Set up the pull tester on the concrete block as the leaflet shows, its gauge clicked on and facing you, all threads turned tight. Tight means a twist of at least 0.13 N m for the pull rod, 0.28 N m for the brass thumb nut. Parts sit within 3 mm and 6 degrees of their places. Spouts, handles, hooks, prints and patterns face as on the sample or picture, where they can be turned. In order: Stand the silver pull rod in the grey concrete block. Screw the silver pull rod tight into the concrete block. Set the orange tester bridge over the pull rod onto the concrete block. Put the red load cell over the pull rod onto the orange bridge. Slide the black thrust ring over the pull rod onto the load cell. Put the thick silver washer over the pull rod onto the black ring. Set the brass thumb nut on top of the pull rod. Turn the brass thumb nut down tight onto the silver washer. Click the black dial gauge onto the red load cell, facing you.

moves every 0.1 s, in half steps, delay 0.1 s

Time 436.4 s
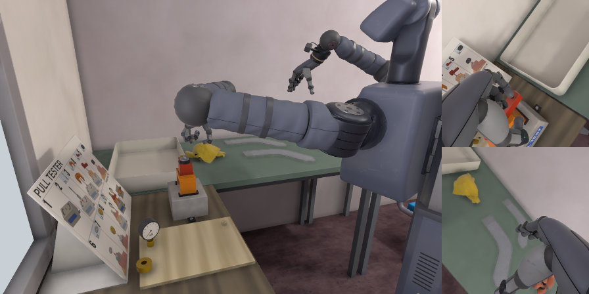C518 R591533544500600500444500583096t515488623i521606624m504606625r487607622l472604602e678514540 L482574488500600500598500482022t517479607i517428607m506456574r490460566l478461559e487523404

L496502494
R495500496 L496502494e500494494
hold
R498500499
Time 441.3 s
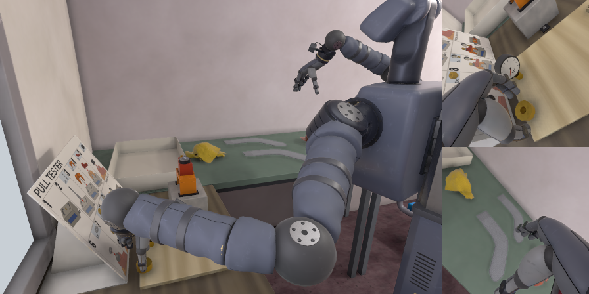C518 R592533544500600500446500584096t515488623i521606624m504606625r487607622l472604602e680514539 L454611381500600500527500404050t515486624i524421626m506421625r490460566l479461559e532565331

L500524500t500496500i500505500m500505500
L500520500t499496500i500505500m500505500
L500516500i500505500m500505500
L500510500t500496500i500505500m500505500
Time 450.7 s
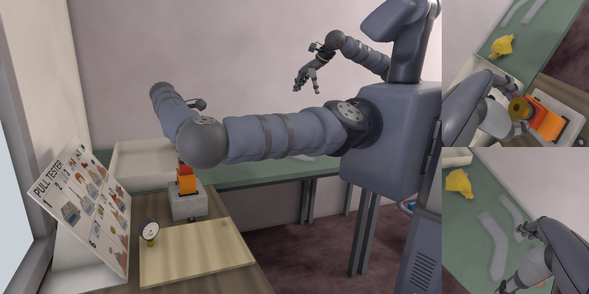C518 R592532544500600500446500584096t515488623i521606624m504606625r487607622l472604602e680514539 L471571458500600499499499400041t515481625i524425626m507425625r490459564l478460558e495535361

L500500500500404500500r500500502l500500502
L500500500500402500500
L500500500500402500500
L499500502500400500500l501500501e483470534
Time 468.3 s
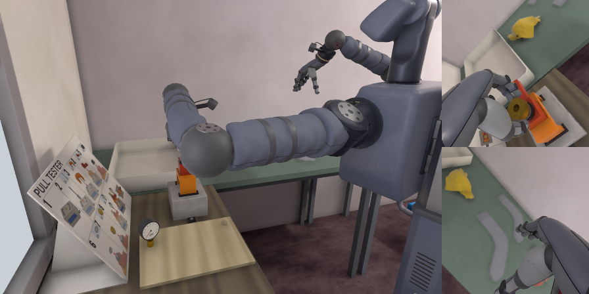C518 R592533544500600500446500584096t515488623i521606624m504606625r487607622l472604602e680514539 L471572458500600499533499406040t515481625i524425625m506426626r490459565l479462558e497537359

L500500500500404500500r500501501
L499500502500402500500l500499501
L499500502500398500500e478456552
L499500502499396502500
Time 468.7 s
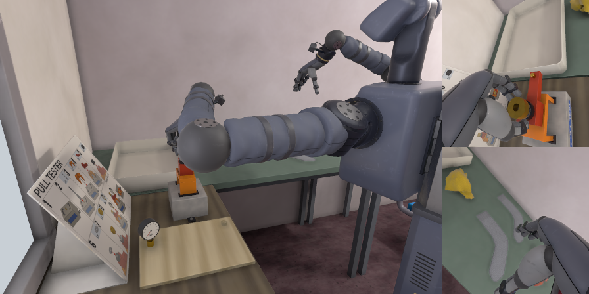C518 R592532544500600500446500584096t515488623i521606624m504606625r487607622l472604602e680514539 L471572458501600500587499450040t515481625i524425625m506426626r490460566l479461559e494532365

L498498499499396502500e476430585
L500502500498396499500
L496498499498396499500
L500500500497422501500
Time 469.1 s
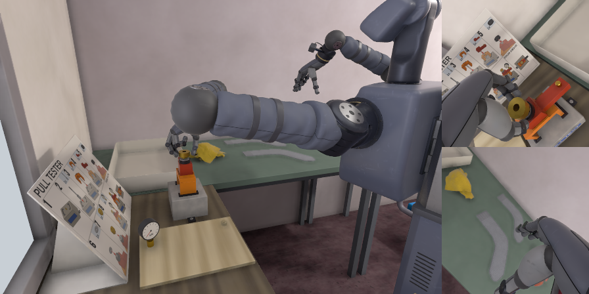C518 R593533544500600500446500584096t515488623i521606624m504606625r487607622l472604602e680514539 L471572458500600501597500524040t515481625i524425625m506426626r490460566l479461559e489520383

L500500500497464501500
hold
hold
hold
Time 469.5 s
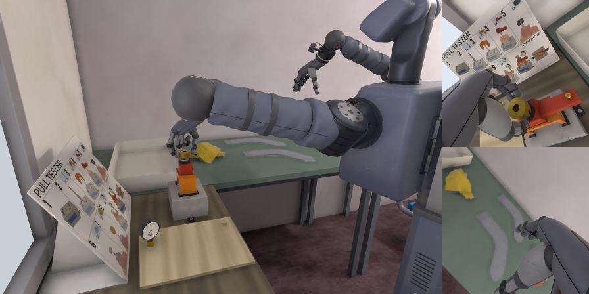C518 R592532544500600500446500584096t515488623i521606624m504606625r487607622l472604602e680514539 L471572458500600500592500539040t515481625i524425625m506426626r490460566l479461559e489518388

hold
L500500500500510500500t500495500i500505500m500506500
L500500500501526498500
L501500498501556498500t500495500i500505500m500506500
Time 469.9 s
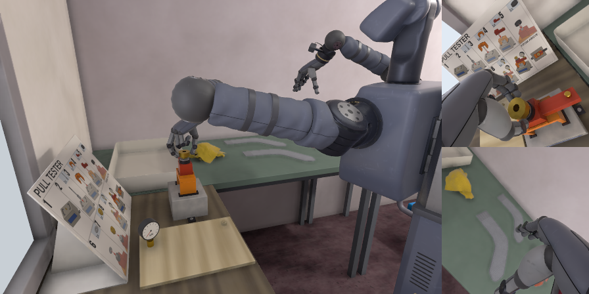C518 R592533544500600500446500584096t515488623i521606624m504606625r487607622l472604602e680514539 L471572458500600500595500531034t515478625i524429625m506429626r490460566l479461559e489519386

L501498498500580500500t500500499i500505500m500501499
L500498500500592500500t500498500i499501500m500502499
L500500500500594500500t500494498i499503499m500504498
L502500501500596500500t500488498i499504499m500506498r500500497l500500497
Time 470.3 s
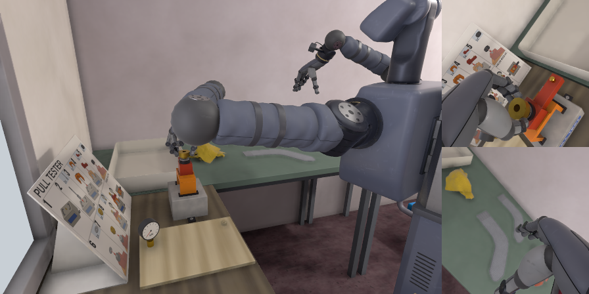C518 R592532544500600500446500584096t515488623i521606624m504606625r487607622l472604602e680514539 L471572458500600499595499468033t516478625i524430626m506430625r490460566l479461559e492529369

L503500499500596500500t499487497i499505498m500506498
L500500500503594499500r500500497l501500497
L500500500503594499500t499490498i500505499r500500497l501499498
L500500500500596500500t499489497m500507498r500500497l501499498
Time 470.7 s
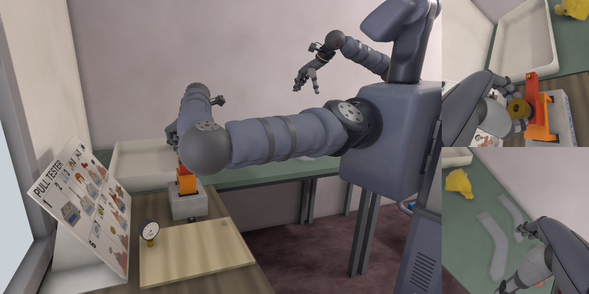C518 R592532544500600500446500584096t515488623i521606624m504606625r487607622l472604602e680514539 L471572458501600499553499415031t516476624i523430625m506430625r490460562l479460556e496537359

L500500500500596500500l500500498
L500500500500596500500t499489498r500500497l500500498
L500500500502596501500l500500498
L500500500500596500500e480462548
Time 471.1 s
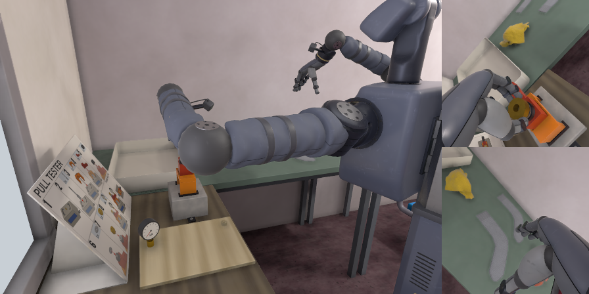C518 R592532544500600500446500584096t515488623i521606624m504606625r487607622l472604602e680514539 L471572458500600499486499401031t516477624i524431625m506431625r490460559l479460553e494534363

L500500500500596500500t499488498m500506499r500499498l500499498
L500500500500596500500e476454574
L500500500501596498500
L500500500500596500500m500506498r499499499l500499499
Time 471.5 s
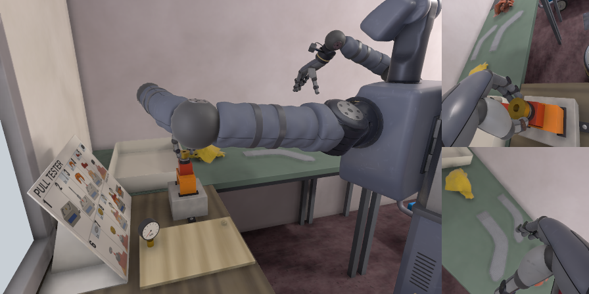C518 R593533544500600500446500584096t515488623i521606624m504606625r487607622l472604602e680515539 L471572458500600500425500433031t516476624i524430625m506430626r491459557l479459552e490526377

L502502501500596500500e484472592
L502500501498596499500
L502500501498596499500i499505499r500498499
L502500501497596501500e499488581
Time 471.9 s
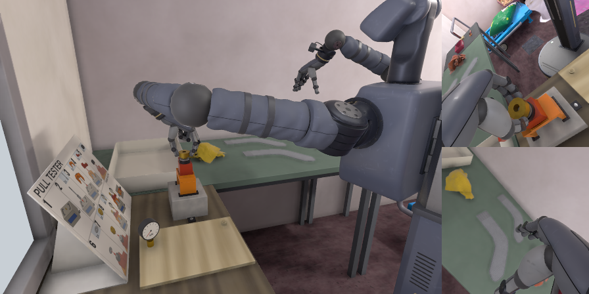C518 R592532544500600500446500584096t515488623i521606624m504606625r487607622l472604602e680514539 L471572458501600500400501497031t516476625i524431625m506430626r490458556l478458551e487521396

L502500501499590502500
L502500501498558499500
L502500501498522499500
hold
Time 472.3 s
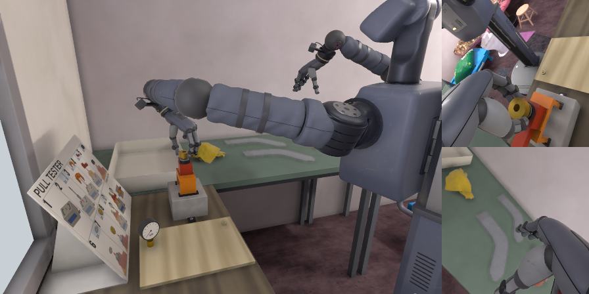C518 R592532544500600500446500584096t515488623i521606624m504606625r487607622l472604602e680514539 L471572458501600500408501539031t516477625i524430625m506430626r490457556l478458551e487520405

hold
L503500499497496501500t498491498i499504499m500505499
L502500501499490502500t499497500i500501500m500502500
L500500500500480500500t500501500i500499500m500499500
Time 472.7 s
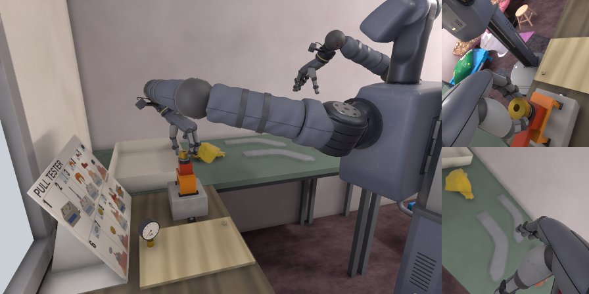C518 R592533544500600500446500584096t515488623i521606624m504606625r487607622l472604602e680514539 L471572458500600500407500536032t516477625i524430625m506430626r490457556l478458551e487520404

L500500500500464500500t500502500i500498500m500498500e500498478
L500502500499438502500t501503500i500496500m500497500
L501500498499414502500t501503500i500496500m500496500
L501500498500404500500e504512416
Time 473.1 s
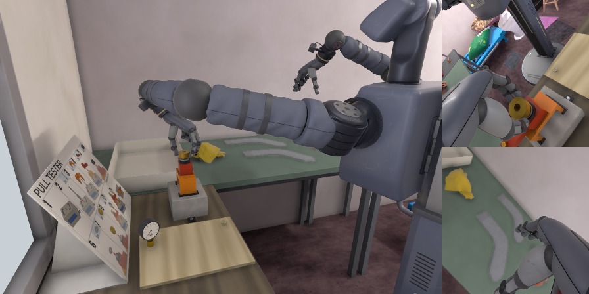C518 R593533544500600500446500584096t515488623i521606624m504606625r487607622l472604602e680514539 L471572458500600499400499494038t516480625i524427626m506427626r490457556l478458551e487522395

L501500498501402498500t499501500r500502504l500502504
L501500498500400500500r500501504l500501503
L501498498500400500500r500502507l501502506
L501498498502402501500l500501503
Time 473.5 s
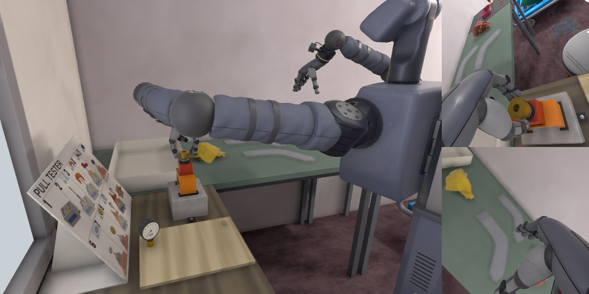C518 R592533544500600500446500584096t515488623i521606624m504606625r487607622l472604602e680514539 L471572458500600499430499429041t515481625i524425626m506425626r490459560l478460554e490526376

L500500500502402501500r500500504l500500503
L500500500500400500500r500500502l500500502
L502498501500400500500r500500502
L502498501500404500500r500500502
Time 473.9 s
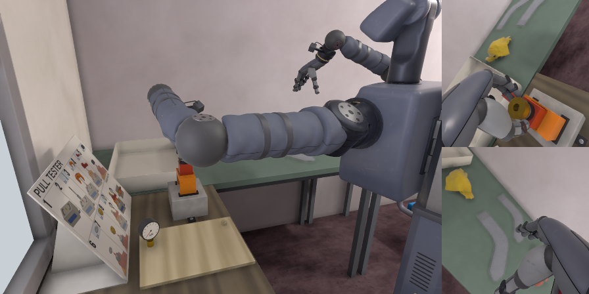C518 R592532544500600500446500584096t515488623i521606624m504606625r487607622l472604602e680514539 L471572458500600499495499400041t515481625i524425626m506425626r490459564l478460558e495535362

L502500501500406500500r500500502l501500501
L500500500500404500500
L500500500500404500500
L499500502500404500500l500501501
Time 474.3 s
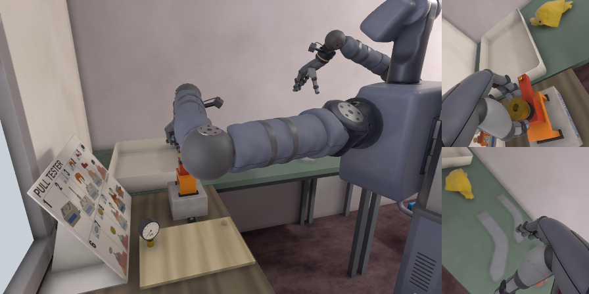C518 R592532544500600500446500584096t515488623i521606624m504606625r487607622l472604602e680514539 L471572458501600500560499420041t515481625i524425626m506425626r490459566l479460559e496536360

L499500502499402502500
L497498501499400502500e474452563
L497500501500400500500
L498500499498400499500
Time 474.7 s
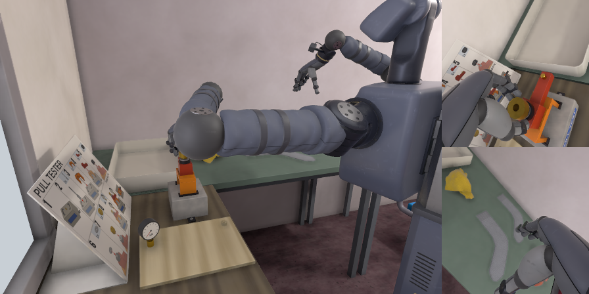C518 R592532544500600500446500584096t515488623i521606624m504606625r487607622l472604602e680514539 L471572458500600501598500479041t515481625i524425626m506425626r490459566l479461560e491528371

L500502500498402499500e482448594
L500500500497432501500
L500498500497470501500
hold
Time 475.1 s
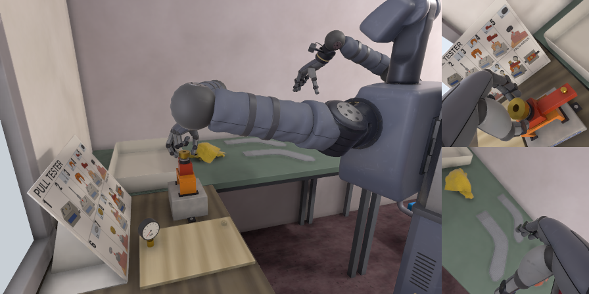C518 R593533544500600500446500584096t515488623i521606624m504606625r487607622l472604602e680514539 L471572458500600500596501528041t515481625i524425626m506425626r490459566l479461560e489521385

hold
hold
hold
hold
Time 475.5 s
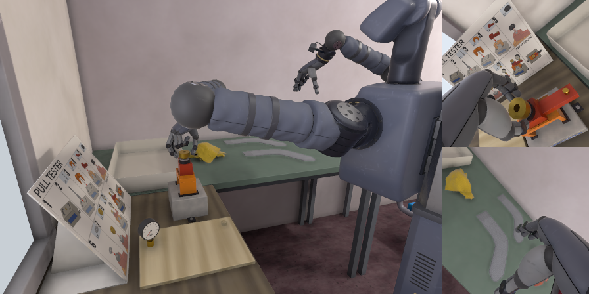C518 R592532544500600500446500584096t515488623i521606624m504606625r487607622l472604602e680514539 L471572458500600500596500528041t515481625i524425626m506425626r490459566l479461560e489521385

L500502500
hold
L500500500
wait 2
L500500500500512500500t500494500i500506500m500506500
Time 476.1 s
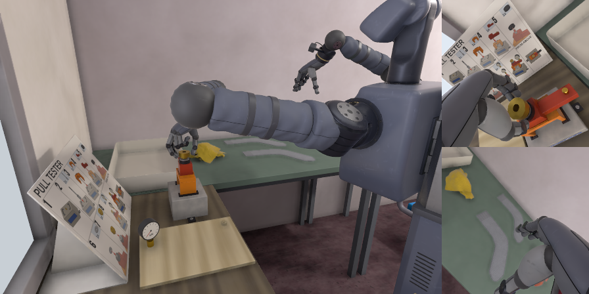C518 R592533544500600500446500584096t515488623i521606624m504606625r487607622l472604602e680514539 L471572458500600500596500528041t515481625i524425626m506425626r490459566l479461560e489521385

L500500500501528498500
L501500498501558498500t500494500m500506500
L501500498500586500500t499500500i500506500m500502499
L501500498502598501500t499496499i499502500m500503499
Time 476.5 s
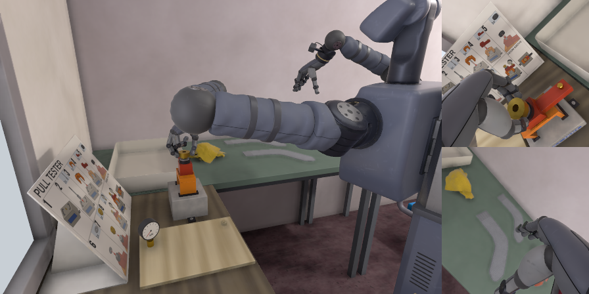C518 R592533544500600500446500584096t515488623i521606624m504606625r487607622l472604602e680514539 L471572458501600499600499498033t516477625i524430626m506429626r490459566l479461560e490526375

L501500498503600499500t499491498i499504499m500505498r500500498l500499498
L501500498500602500500t499486497i499505498m500507498r500500497l501500497
L501500498500602500500i499506498l501499497
L500498500503600499500r500500497l501499497
